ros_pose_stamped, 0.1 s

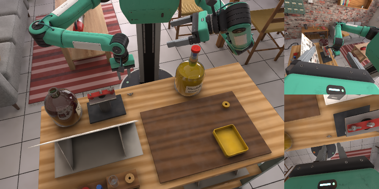R 487 -144 187, 1 0 -100, 23 -97 1, 37. L 587 63 516, -18 -92 -36, -98 20 -3, 110. Base. Camera 1185 -40 975, -59 -2 -81, 2 100 -4
right_pose: {position: {x: 0.4873, y: -0.1445, z: 0.1872}, orientation: {x: 0.993, y: 0.114, z: 0.004, w: 0.003}}
right_gripper: {position: 0.0368}
left_pose: {position: {x: 0.5871, y: 0.0632, z: 0.5164}, orientation: {x: 0.514, y: -0.645, z: 0.368, w: 0.430}}
left_gripper: {position: 0.1100}
base: {forward: 0.0000, left: 0.0000, turn_left: 0.000}

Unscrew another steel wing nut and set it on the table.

right_pose: {position: {x: 0.4955, y: -0.1535, z: 0.2023}, orientation: {x: 0.998, y: -0.056, z: 0.003, w: 0.003}}
right_gripper: {position: 0.0398}
left_pose: {position: {x: 0.5871, y: 0.0630, z: 0.5163}, orientation: {x: 0.514, y: -0.645, z: 0.368, w: 0.430}}
